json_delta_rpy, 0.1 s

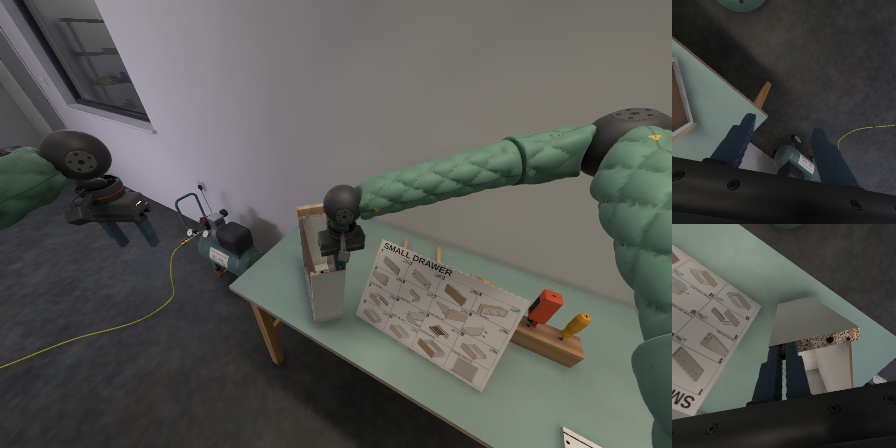R 593 -11 303, 6 2 -100, -25 97 0, 6. L 560 467 423, 0 0 -100, 0 100 0, 62. Base. Camera 149 4 801, 78 -1 -62, 0 -100 0

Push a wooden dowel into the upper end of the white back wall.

{"right": {"grip": 0.16}}
